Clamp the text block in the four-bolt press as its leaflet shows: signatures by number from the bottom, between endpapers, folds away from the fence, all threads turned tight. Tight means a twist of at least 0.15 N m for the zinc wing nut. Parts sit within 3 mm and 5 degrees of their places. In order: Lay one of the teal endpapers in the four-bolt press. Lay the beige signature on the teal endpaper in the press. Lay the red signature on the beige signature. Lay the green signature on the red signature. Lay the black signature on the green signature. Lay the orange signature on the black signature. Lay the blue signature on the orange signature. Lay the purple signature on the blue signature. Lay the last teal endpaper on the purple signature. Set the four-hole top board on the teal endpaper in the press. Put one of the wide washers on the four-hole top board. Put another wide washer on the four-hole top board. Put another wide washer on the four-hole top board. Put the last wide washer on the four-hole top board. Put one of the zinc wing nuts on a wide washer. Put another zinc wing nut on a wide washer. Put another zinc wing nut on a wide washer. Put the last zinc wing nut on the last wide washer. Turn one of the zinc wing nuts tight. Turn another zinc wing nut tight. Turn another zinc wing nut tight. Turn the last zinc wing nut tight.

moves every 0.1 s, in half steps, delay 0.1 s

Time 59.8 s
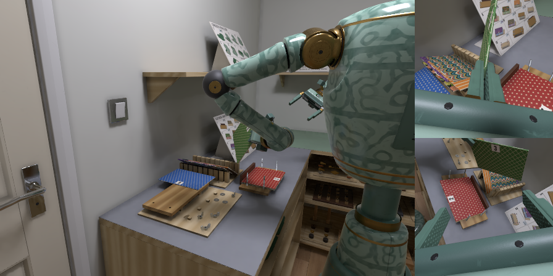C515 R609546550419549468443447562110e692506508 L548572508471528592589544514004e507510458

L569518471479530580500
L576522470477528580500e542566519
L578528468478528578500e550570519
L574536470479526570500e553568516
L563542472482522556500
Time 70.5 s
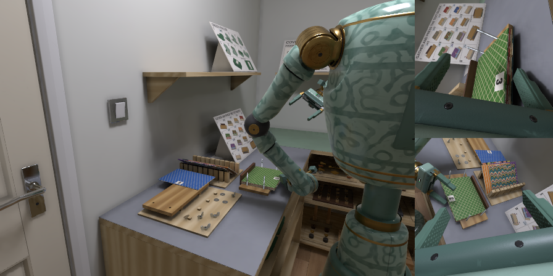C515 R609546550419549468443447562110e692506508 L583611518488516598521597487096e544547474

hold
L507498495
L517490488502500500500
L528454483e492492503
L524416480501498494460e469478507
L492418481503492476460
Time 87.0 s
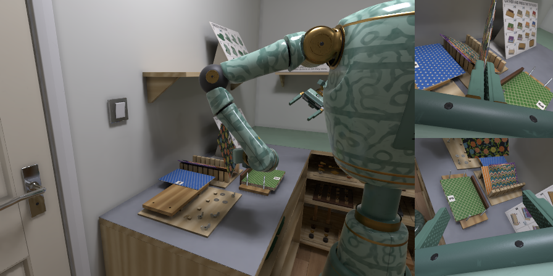C515 R609546550419549468443447562110e692505508 L529575482473518595596508526003e504507449

L602496541477518584500
L604502541475518584500
L604506541475518582500
L606512539472518579500
L607518535468518577500e563572551
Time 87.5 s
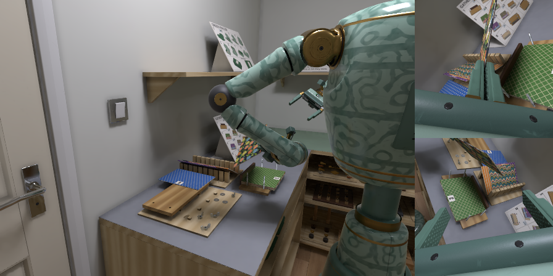C515 R609546550419549468443447562110e692505508 L559576494473520594558582499003e516527457

L594528524467516565500
L575538516470512551500
L535548510481508530500
L503550508
L491534505
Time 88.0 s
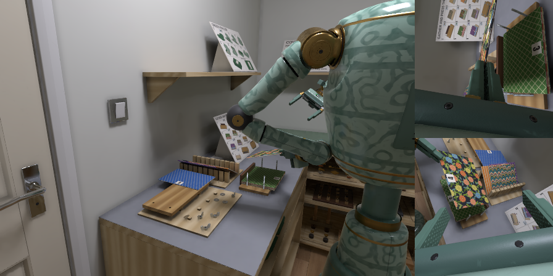C515 R609546550419549468443447562110e692505508 L577586500472531591515595473003e528539465

hold
hold
hold
hold
L500516500502500502500
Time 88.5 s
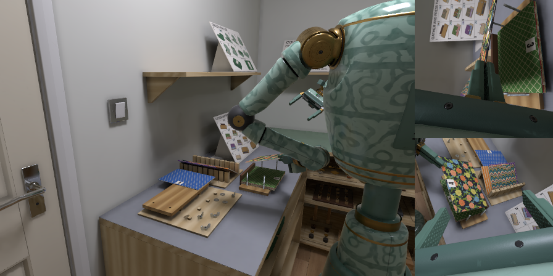C515 R609546550419549468443447562110e692505508 L576589500472531591515595472003e528539465

L500534500
L500542498502502500500
L500540498
L502528500502500498500
L504520500504500498500
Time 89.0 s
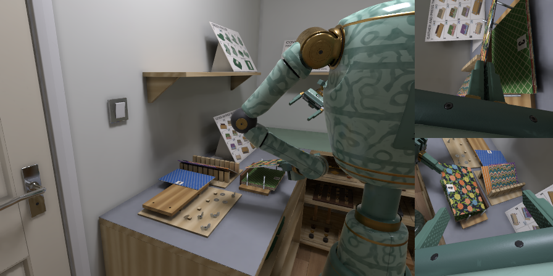C515 R609546550419549468443447562110e692505508 L576598500473530592514595473003e532542465

L506528499511498495500
L507540495515496492500
L507544495517494490500
L505542492515494492500
L503528494509498495500
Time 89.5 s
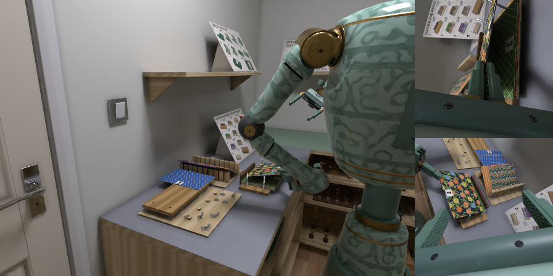C515 R609546550419549468443447562110e692505508 L577606500471521593520597484003e539548462

L500512498502500498540
L496504500500500500540
L494500501500500500540
L496498502500500500540
L500498500500500500537
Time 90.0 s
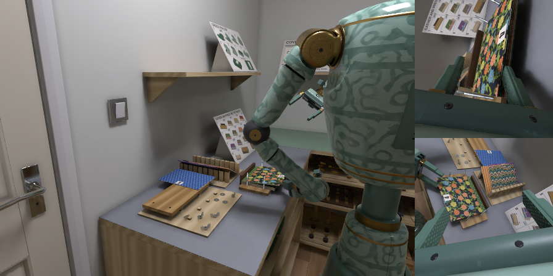C515 R609546550419549468443447562110e692505508 L576610500471518594522597488061e541550460

L515500492e510506501
L527500489e520512498
L533494512e521508510
L532490538
L531488552
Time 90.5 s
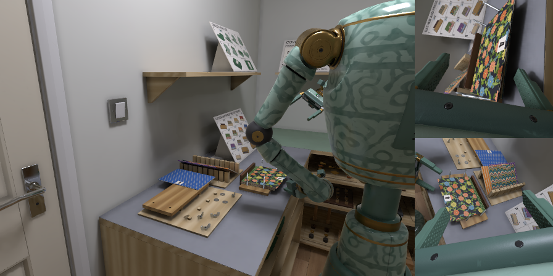C515 R609546550419549468443447562110e692505508 L582609501471518594522597488098e545551463

L529488553
L529488553
L527488551
L504492539
L481496524
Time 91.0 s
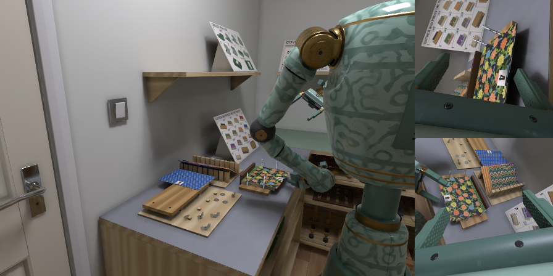C515 R609546550419549468443447562110e692505508 L589607514471518594522597488098e549551470

L468498517
L468500515
L481500510
hold
L498498500
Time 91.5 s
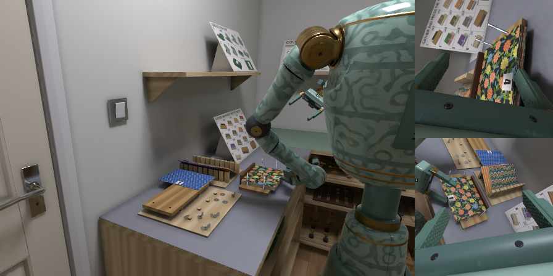C515 R609546550419549468443447562110e692505508 L583607519471518594522597488098e545548473

hold
L500496498
L515480492
L528460483500500498500
L516444480501500488500
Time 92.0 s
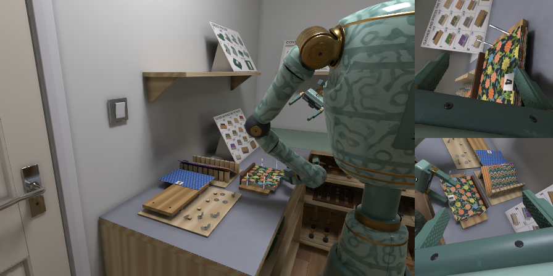C515 R609546550419549468443447562110e692505508 L584605518471518594522597488098e545548473

L486438484505498472460e452474497
L443456490510496445460e426454494
L410480495514492421460e413440485
L400494493516486409460e416436475
L404498492516482407460e429440472
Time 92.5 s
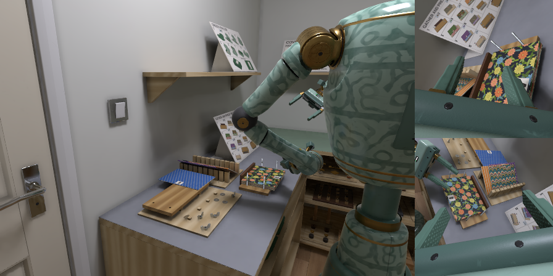C515 R609546550419549468443447562110e692505508 L573593515477524594565576497041e526535469

L410498493516480407487
L414500493514476409500
L418502491514474409500
L421506490514470409500
L423508488514468409500
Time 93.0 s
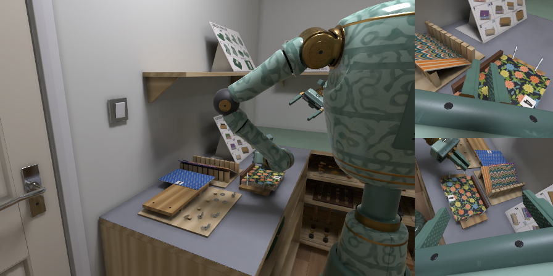C515 R609546550419549468443447562110e692506508 L552594513480529594598509519014e514524462

L427510488513466411500e478466484
L431514485515464413500e485476486
L433518483515460415500e490484485
L438528479517458419500e498500484
L444536480518456425500
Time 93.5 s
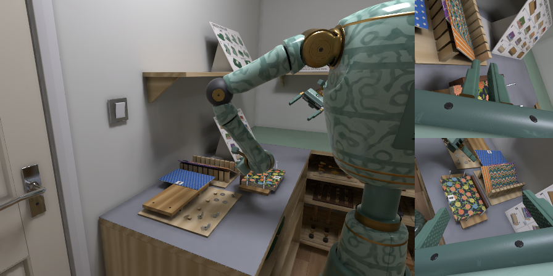C515 R609546550419549468443447562110e692505508 L530598508474534590555428543014e509516456

L458536502513468451500
L471530525506484477500
L485516525503494492500
L497504510500498498500
hold
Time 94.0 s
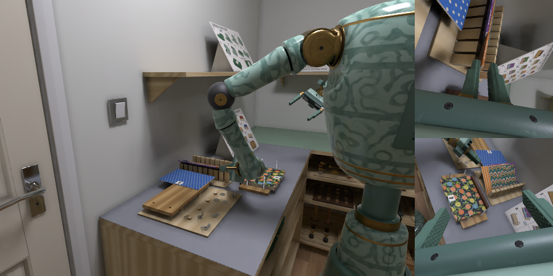C515 R609546550419549468443447562110e692505508 L522605510468535588522412543014e510520455

hold
hold
hold
L492504517500498502500
L486508533
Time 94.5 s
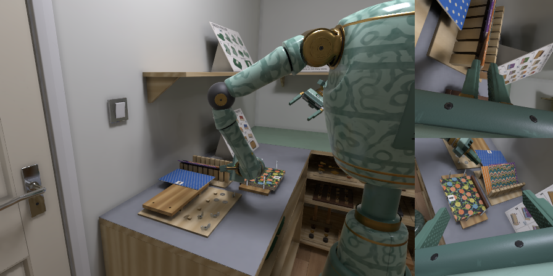C515 R609546550419549468443447562110e692505508 L522605511468535588521412543014e510519455

L486510533502498500500
L489508527
L492508521
L494506517500500500487
L497504510
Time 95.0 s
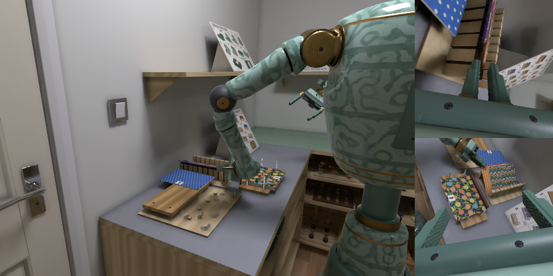C515 R609546550419549468443447562110e692505508 L518608519466534588521412543011e512522458

hold
L500500500
hold
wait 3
L495492487
L489484473
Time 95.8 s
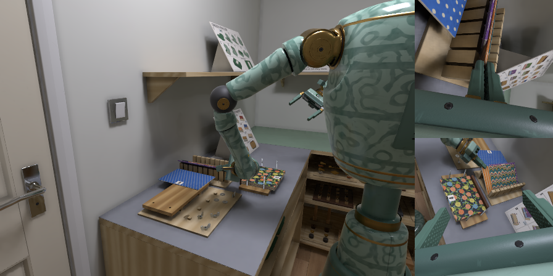C515 R609546550419549468443447562110e692505508 L518608519466535588522412543003e512522458

L482476460
L479472456
L475468449
L472466445
L472466443
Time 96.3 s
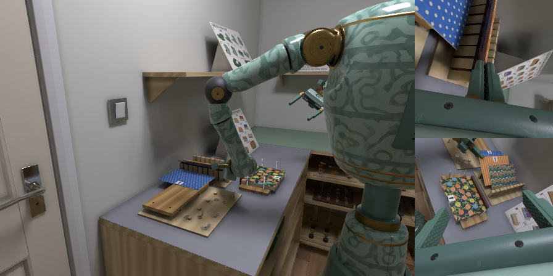C515 R609546550419549468443447562110e692505508 L513601508467535588521412543003e508515454

L472466443
L470466443
L470466443
L470464441500500502500
L476456441499502506500
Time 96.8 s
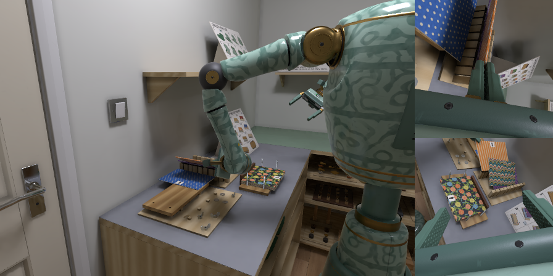C515 R609546550419549468443447562110e692505508 L504591491467535588522412543003e503502450

L500436462501510528500
L532418487504520553500
L556422504501526570500
L567440513496526580500
L573460516493524584500
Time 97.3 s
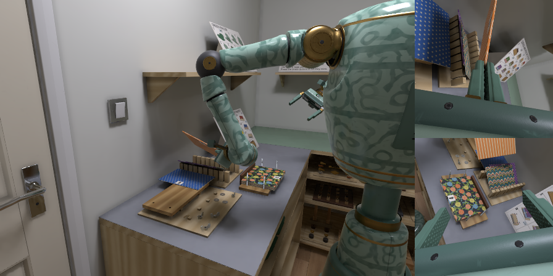C515 R609546550419549468443447562110e692505508 L511574486469523592561430538003e502496450

L577476516489522585500
L579488516485520587500e509540507
L579496516483518585500
L581502517483516585500
L583508515481514584500
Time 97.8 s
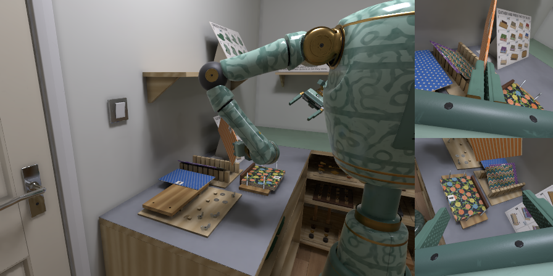C515 R609546550419549468443447562110e692505508 L534570491473513595596509526003e505507451

L583514515479514584500
L583516513475514584500
L587520513473514584500
L589524511471514581500e543568531
L591526510468514579500e551568535
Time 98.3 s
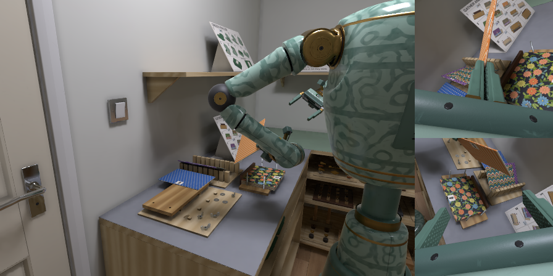C515 R609546550419549468443447562110e692505508 L556576495474516595563578504003e513524456

L592528508464514577500e557566534
L584530505465514565500
L568532503469514549500
L534542506479508528500
L501548508491504511500
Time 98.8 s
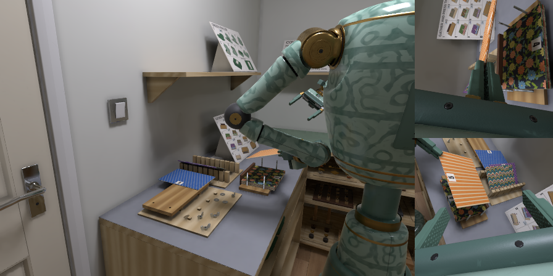C515 R609546550419549468443447562110e692505508 L575584497473530592517595474003e525537462

L491532505
hold
hold
hold
L498500500502498500500
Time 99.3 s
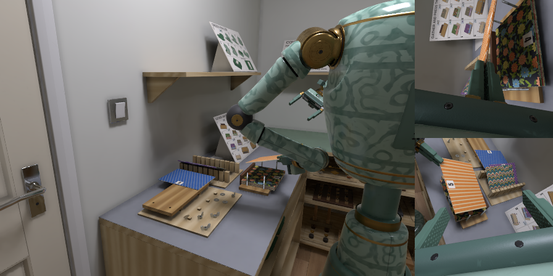C515 R609546550419549468443447562110e692505508 L574589498473531591514595472003e527538464

L498502500
L498516498502500500500
L498530498502502502500
L498536500
L498536500502500500500
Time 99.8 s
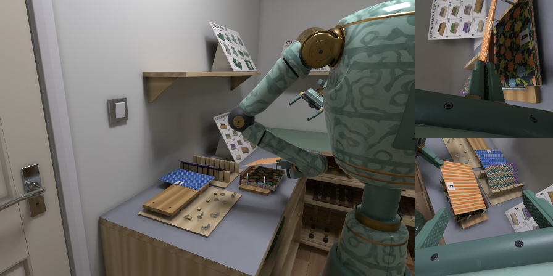C515 R609546550419549468443447562110e692505508 L574595498473530592513595473003e529540464

L500528502504500498500
L504520502506500499500
L506526499511496495500
L507536495515494492500
L507542493515496490500
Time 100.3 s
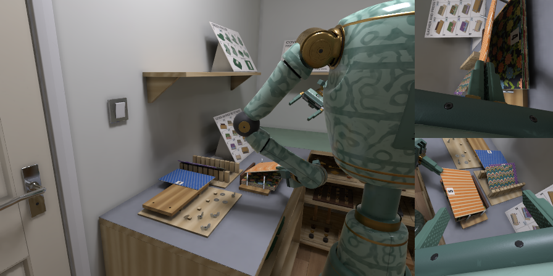C515 R609546550419549468443447562110e692505508 L574603498472523593517597481003e535546461

L507540493515496492500
L503526494
L500512496502498498540
L496504500500500498540
L494500501500500500540
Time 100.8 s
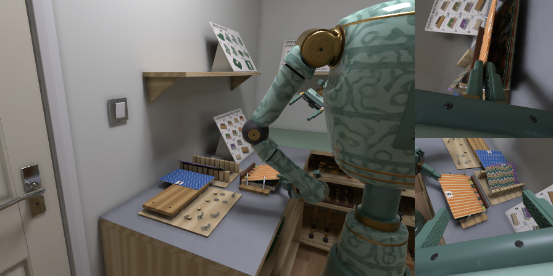C515 R609546550419549468443447562110e692505508 L575610497471518594522597488037e540550458

L496498502500500500540
L502500498500500500540
L517500492500500500523
L531498489
L535494512e522508516
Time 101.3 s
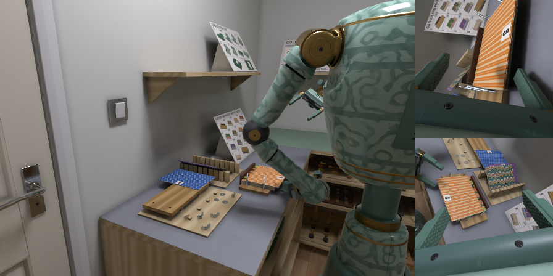C515 R609546550419549468443447562110e692505508 L578609496471518594522597488098e542551458

L536490544
L536488562
L535486564
L536486562
L530488557
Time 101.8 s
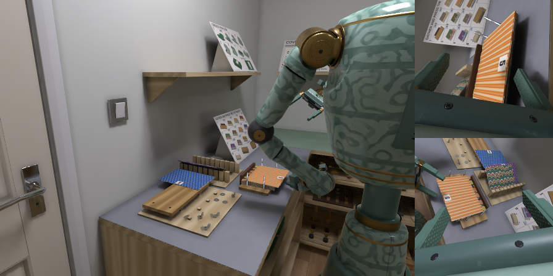C515 R609546550419549468443447562110e692505508 L587607510470518594521597488098e548551468

L508492543
L481496526
L468498517
L468498515
L481500510
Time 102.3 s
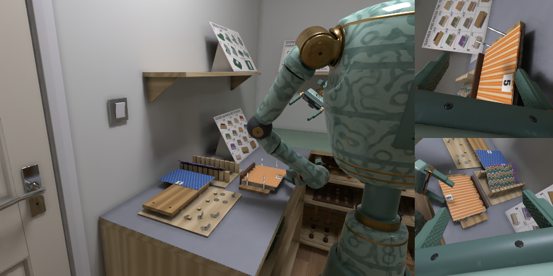C515 R609546550419549468443447562110e692505508 L583606518470518594522597488098e545548473

L494500503
hold
hold
L498500502
L500500504
hold
